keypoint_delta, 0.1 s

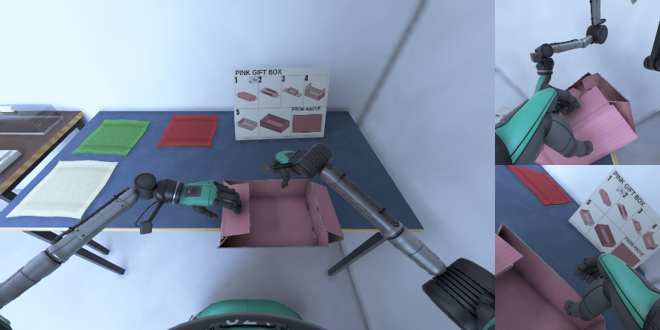R 109 489 387, -1 100 4, -20 -4 98, 48, tips 15 15 124, 21 79 125, 4 79 126, -13 79 122, -28 81 109. L -65 497 260, 53 85 1, -85 53 0, 67, tips 15 -6 125, 21 -87 125, 4 -88 126, -13 -87 122, -27 -90 109. Base. Head 0 44. Camera 576, 0 74 67, 100 0 0

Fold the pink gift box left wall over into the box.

R499521502500498490505501500t500500500i500500500m500500500r500500500l500500500 L500505500508492498485510497t500500500i499500501m501511500r500500500l500500500 B500500500 E501499
